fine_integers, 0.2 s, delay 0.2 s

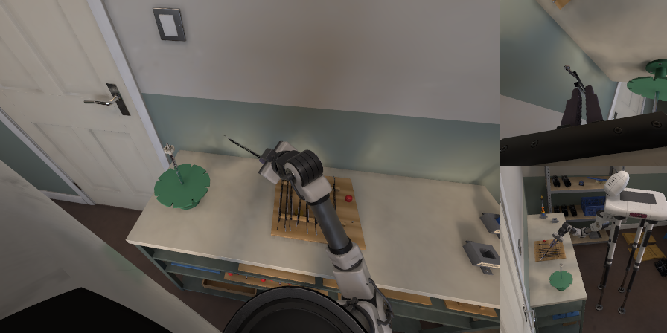R 668 234 233, 48 64 -60, -85 16 -50, 8. Base. Head 30 47. Camera 239 40 701, 59 34 -73, 50 -87 0
66829,23420,23310,-16013,15394,1365,842,0,0,0,5249,8210

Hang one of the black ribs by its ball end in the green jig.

64315,33668,28574,-18723,13305,-333,0,0,-25,0,5252,8209
